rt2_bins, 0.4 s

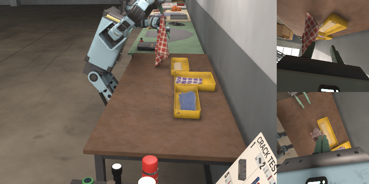R 427 -131 459, 34 35 -87, 94 -19 29, 2. L 454 144 209, 25 -83 -50, 96 28 2, 50. Base. Camera 520 -2433 701, -11 92 -37, 99 12 -1

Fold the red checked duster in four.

0 128 128 128 128 128 128 255 128 128 128 128 128 128 139 123 101 128
